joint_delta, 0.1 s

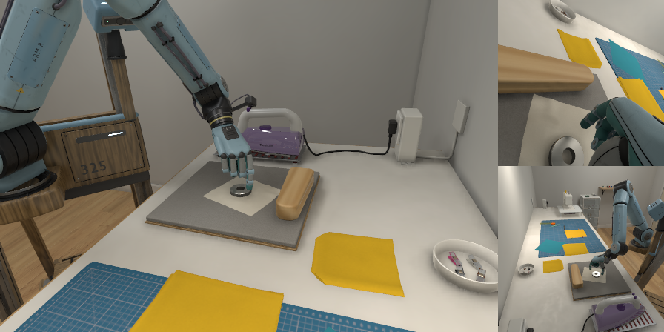R joints -49 36 44 120 105 -65 -38, 407 423 58, 1 0 -100, 100 1 1, 49, tips 15 3 125, 15 91 126, 6 44 74, -10 40 66, -21 39 59. Torso joints 523. Camera 1050 135 412, -82 40 -42, 46 89 -5

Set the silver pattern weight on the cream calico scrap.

R538436531509552501442508t500494500i500505500m500500499r500500499l500500500
